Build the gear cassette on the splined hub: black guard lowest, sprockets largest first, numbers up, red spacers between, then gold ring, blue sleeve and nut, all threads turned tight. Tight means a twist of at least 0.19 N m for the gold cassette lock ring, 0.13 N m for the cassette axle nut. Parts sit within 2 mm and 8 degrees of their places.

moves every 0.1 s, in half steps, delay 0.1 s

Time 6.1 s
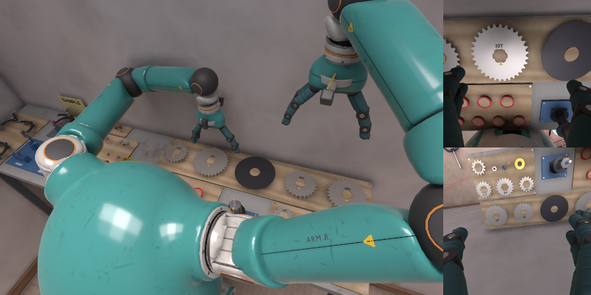C548 R541591348499600501409499542126t500425646i512574647m488574647e550557278 L476651395499600500591501459126t500575645i512426647m488426647e412610428

hold
R499490498502500499500e486484490 L500490500
R495472493e459450477 L499470498504500499500e494466489
R493452492504500499500e436420470 L499450498e488442479
R495450493e430410477 L499448498502500499500e483436472
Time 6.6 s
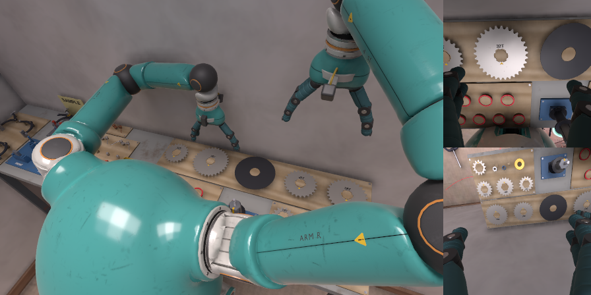C548 R540586347500600502409499542126t500425646i512574647m488574647e545552276 L476646395500600502591501459126t500575645i512426647m488426647e412606427

R500460500e441418490 L499462498e482444468
R503480509498500501500e468442505 L501482502498500501500e483460470
R506502515496500501500e494474517 L501504504494500502500e487488483
R506510511496500501500 L501514502
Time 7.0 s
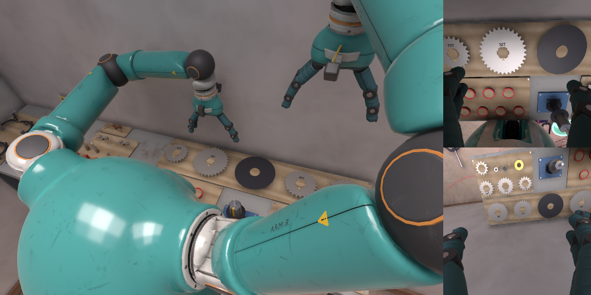C548 R540579347500600502409499542126t500425646i512574647m488574647e533535273 L476638395500600502591501459126t500575645i512426647m488426647e408593420

R504506505
hold
hold
hold
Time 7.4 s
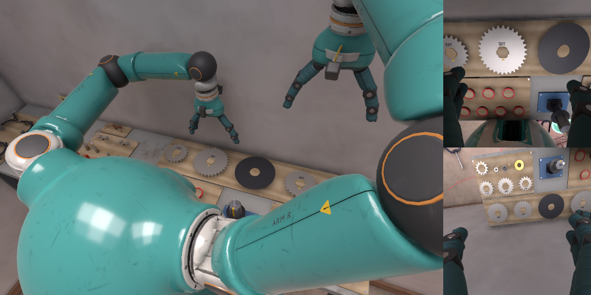C548 R541580348500600501409500542126t500425646i512574647m488574647e534535275 L476640395499600500591501459126t500575645i512426647m488426647e408594420

hold
hold
hold
L500498500
hold
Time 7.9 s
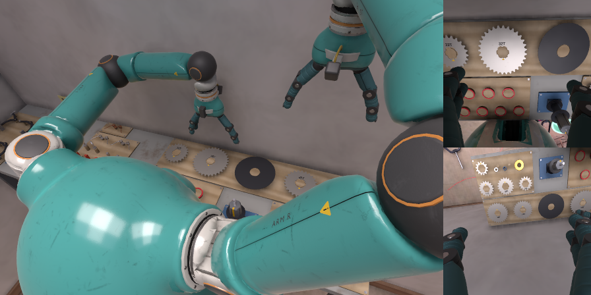C548 R541580348500600501409500542126t500425646i512574647m488574647e534535275 L476640395499600500591501459126t500575645i512426647m488426647e408594420

hold
B496497501
B488490504
B479482507
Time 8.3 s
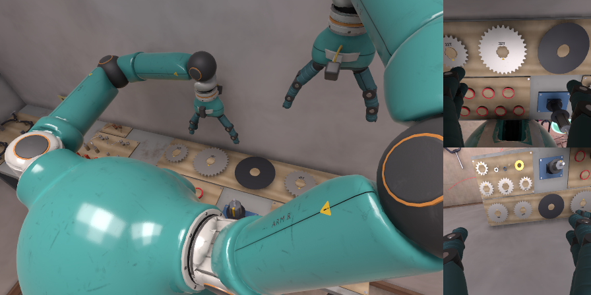C548 R541580348500600500409500542126t500425646i512574647m488574647e534535274 L476640394499600500591501459126t500575645i512426647m488426647e408594419

B471476509
B466471510
B463468512
B462468512
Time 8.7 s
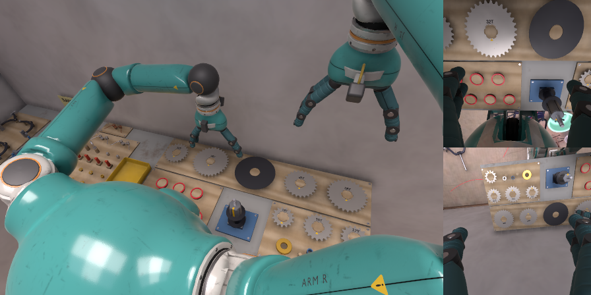C548 R545580333500600501408500539126t500425646i512574647m488574647e539535262 L479639378499600500592501462126t500575645i512426647m488426647e409594403

B463469512
B466471511
B471475509
B478482507
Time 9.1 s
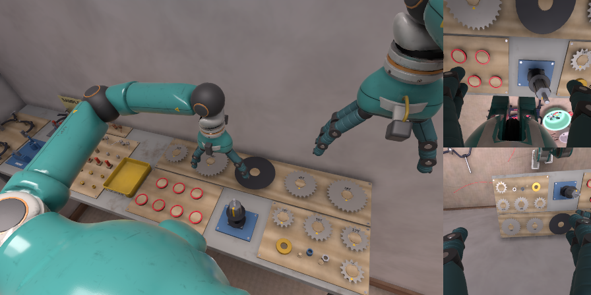C548 R550580317500600501407500536126t500425646i512574647m488574647e547535245 L482639359499600500594501465126t500575645i512426647m488426647e412594382

B487489504
hold
hold
hold
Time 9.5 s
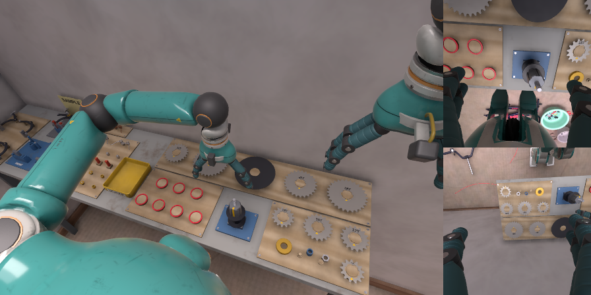C548 R552580312500600501406499535126t500425646i512574647m488574647e550535238 L483639353499600500594501466126t500575645i512426647m488426647e413594373

hold
hold
hold
hold
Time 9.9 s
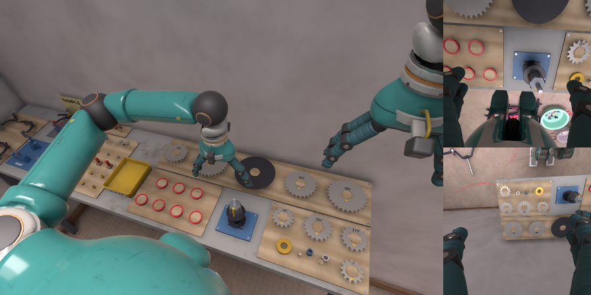C548 R551580312500600501406499535126t500425646i512574647m488574647e550535239 L483639354499600500594501466126t500575645i512426647m488426647e413594374

hold
hold
hold
hold
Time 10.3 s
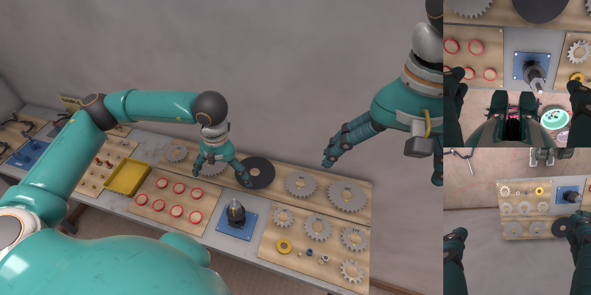C548 R551580313500600501406500535126t500425646i512574647m488574647e550535239 L483639354499600500594501466126t500575645i512426647m488426647e413594373

R499502503501500502500
R496504506504498505500
R494504507508494510500e508506493
R491506510512492515500e509506488
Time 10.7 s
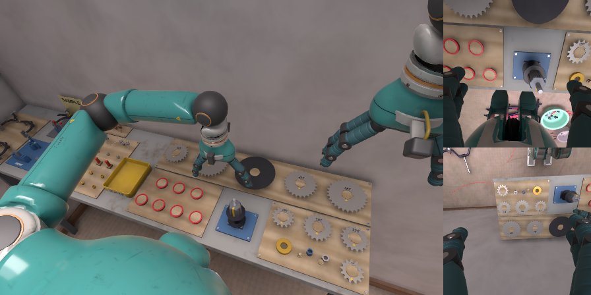C548 R551580313497600503406496534126t500425646i512574647m488574647e550535238 L483639354499600500594501466126t500575645i512426647m488426647e413594373

R485508516515490518500e512510487
R480506520519488523500e518514485
R477506525525486527500e522518484
R475500530531486531500e525522480
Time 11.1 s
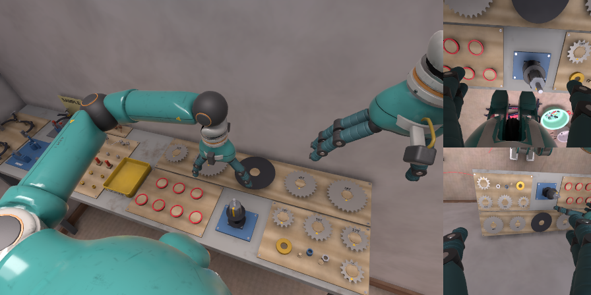C548 R546582318481597515406478525126t500425646i512574647m488574647e553537236 L483639354499600500594501466126t500575645i512426647m488426647e413594373

R472496534533486533500e529526481
R471490538538486535500e531530480
R473482542544488539500e532534478
R476476545547494540500e537540480
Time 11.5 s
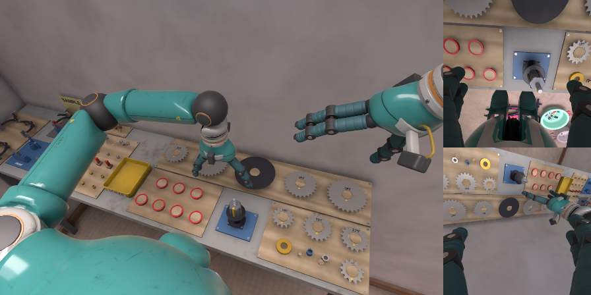C548 R540580326455582537413450505126t500425646i512574647m488574647e559542232 L483639354499600500594501466126t500575645i512426647m488426647e413594373

R482466549549498540500e538542482
R491460550552502543500e539546486
R502458552549510542500e541550489
R514458555547518540500e540552494
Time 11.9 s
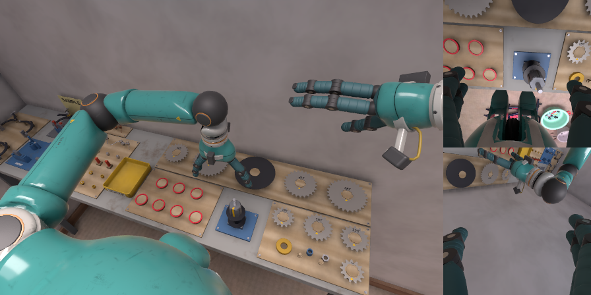C548 R536572338435545561432429481126t500425646i512574647m488574647e567551228 L483639354499600500594501466126t500575645i512426647m488426647e413594374

R527466556542524540500e540556500
R540482558534528541500e541558506
R547500559525534538500
R547522559514538533500
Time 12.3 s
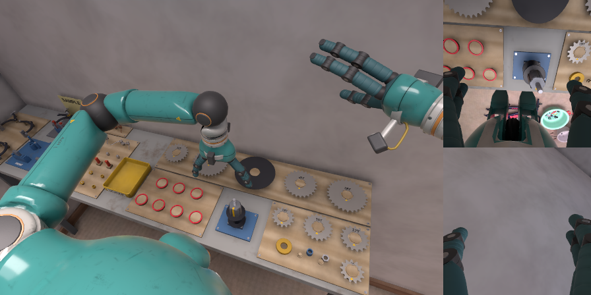C548 R543565351442506581451418471126t500425646i512574647m488574647e576563228 L483639354499600500594501466126t500575645i512426647m488426647e413594374

R544550561502538529500
R532576559487536524500
R519598553475532518500
R506612545466528511500e522546543
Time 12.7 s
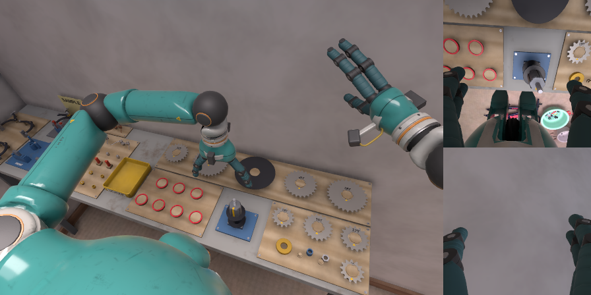C548 R552579364466500594462409486126t500425646i512574647m488574647e584577234 L483639354499600500594501466126t500575645i512426647m488426647e413594373

R493612534460522502500e519538546
R489612521455516493500e513532546
R491592510457512486500e509522541
R494578500456508484500e506516540
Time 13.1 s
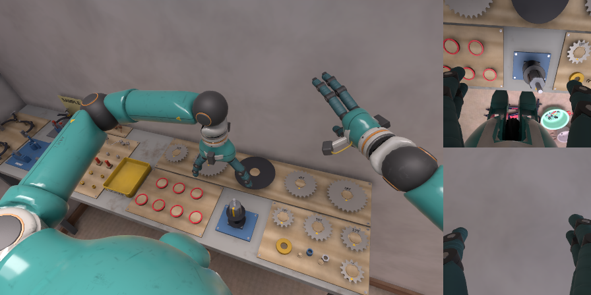C548 R550603370480529594461410519126t500425646i512574647m488574647e588586244 L483639354499600500594501466126t500575645i512426647m488426647e413594374

R493568492454504480500
R491562482456498478500
R486554473456492478500
R481550465454488480500
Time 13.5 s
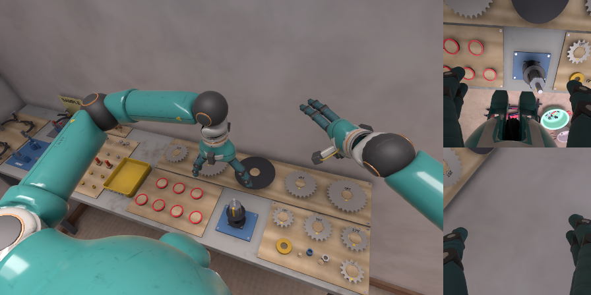C548 R548619366487561578448429547126t500425646i512574647m488574647e589588252 L483639354499600500594501466126t500575645i512426647m488426647e413594374

R478544457456484480500
R478536451458480479500
R476528447459478481500
R478522446460476483500
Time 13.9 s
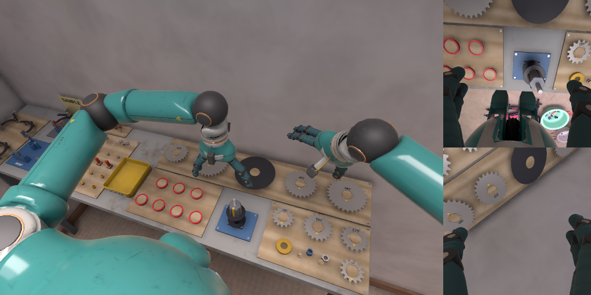C548 R543628355489584553432455558126t500425646i512574647m488574647e589588260 L483639354499600500594501466126t500575645i512426647m488426647e413594374

R483516447462474484500
R485510448465474485500e493488528
R488504451469476486500
R490500455472478487500
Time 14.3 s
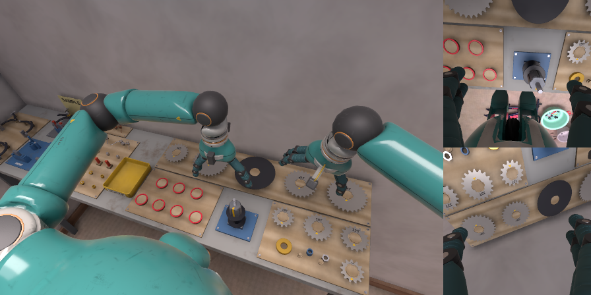C548 R540631343493596526417480552126t500425646i512574647m488574647e588587267 L483639354499600500594501466126t500575645i512426647m488426647e413594373

R491500459475478490500
R496496465478482491500
R498494471480484492500
R498494477485488495500
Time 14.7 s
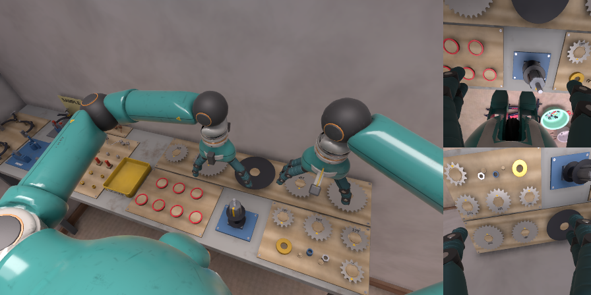C548 R538630334498600507409495540126t500425646i512574647m488574647e586585272 L483639354499600500594501466126t500575645i512426647m488426647e413594373

R498496484490492497500
R498498490495494498500
hold
hold
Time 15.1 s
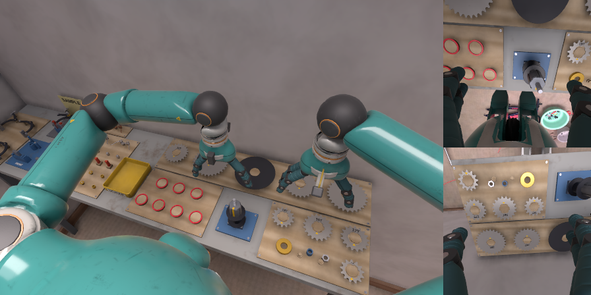C548 R538630330500600500406500535126t500425646i512574647m488574647e586585274 L483639354499600500594501466126t500575645i512426647m488426647e413594373

hold
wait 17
R499502503500494500500t500501500i500499500m500499500 L501502504500494500500t500499500i500501500m500501500
R495508517500472500500t500509500i500491500m500491500 L504506522500470500500t500491500i500509500m500509500
R492516535500448500500t500512500i500488500m500488500e492512535 L506512547500444500500t500488500i500512500m500512500
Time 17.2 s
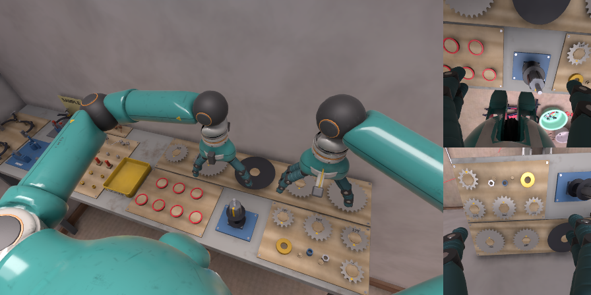C548 R538630331500600501405500531126t500426646i512573647m488573647e586585274 L484640355499600500596501470126t500574646i512427647m488427647e413594373

R486526556499436498500t500511500i500489500m500489500 L509518576500430500500t500489500i500511500m500511500
R484532572501434497500t500508499i500490499m500490499 L511524594500428500500t500492500i500511500m500511500
R481536582502434499500t500506500i500489500m500489500 L514528601500428500500t500494500i500511500m500511500
R480538584502434499500t500506500i500489500m500489500 L515534599500428500500t500494500i500511500m500511500
